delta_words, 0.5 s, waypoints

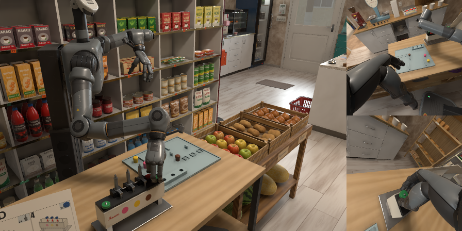R -54 620 861, 0 100 0, -16 0 -99, 19, tips 16 30 123, 25 65 124, 6 66 124, -13 42 58. L -194 397 1465, -34 92 -18, -80 -19 57, 96, tips 17 13 122, 29 -106 123, 6 -107 125, -18 -107 121. Base. Camera 1616, 0 40 92, 100 0 0

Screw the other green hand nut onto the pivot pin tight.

R near 1 ccw 17 open 6t500497500i500502500m500503500r500500501 L right 0 B500500500
